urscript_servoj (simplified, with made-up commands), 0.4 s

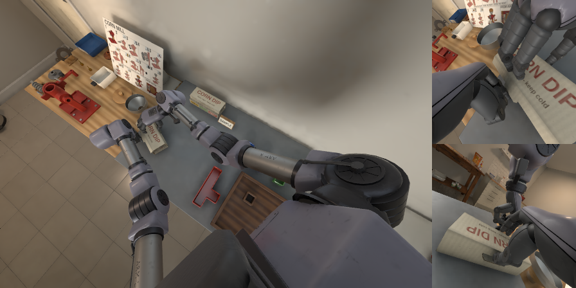R joints 42 -12 55 46 -72 -71, 643 22 906, 12 36 -93, 29 88 38, 50, tips 15 13 124, 23 78 126, 5 79 125, -14 79 121, -35 79 109. L joints 45 -13 47 0 -72 -4, 652 105 868, -29 -6 -96, -93 24 27, 0, tips 21 -44 80, 20 -47 124, 5 -43 75, -11 -40 66, -27 -38 59. Torso joints 500. Base. Camera 199 -33 1585, 24 -20 -95, -65 -76 0
right: servoj([0.7249, -0.2077, 0.9546, 0.7994, -1.2630, -1.2334])
right: rq_move(122)
right: set_thumb([0.015, 0.013, 0.124])
right: set_index([0.023, 0.078, 0.126])
right: set_middle([0.005, 0.079, 0.125])
right: set_ring([-0.014, 0.079, 0.121])
right: set_little([-0.035, 0.079, 0.109])
left: servoj([0.7836, -0.2228, 0.8182, -0.0050, -1.2487, -0.0656])
left: rq_move(255)
left: set_thumb([0.021, -0.044, 0.080])
left: set_index([0.020, -0.047, 0.124])
left: set_middle([0.005, -0.043, 0.075])
left: set_ring([-0.011, -0.040, 0.066])
left: set_little([-0.027, -0.038, 0.059])
set_torso([0.500])
set_base([0.000, 0.000, 0.0000])

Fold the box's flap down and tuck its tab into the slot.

right: servoj([0.6929, -0.1680, 0.9766, 0.9507, -1.2383, -1.2866])
right: rq_move(158)
right: set_thumb([0.016, 0.017, 0.124])
right: set_ring([-0.014, 0.078, 0.121])
right: set_little([-0.034, 0.079, 0.109])
left: servoj([0.7812, -0.2334, 0.8462, -0.0134, -1.2743, -0.0590])
left: set_thumb([0.021, -0.045, 0.080])
left: set_index([0.020, -0.051, 0.126])
left: set_middle([0.005, -0.044, 0.075])
left: set_ring([-0.012, -0.040, 0.067])
set_base([0.000, 0.000, -0.0004])
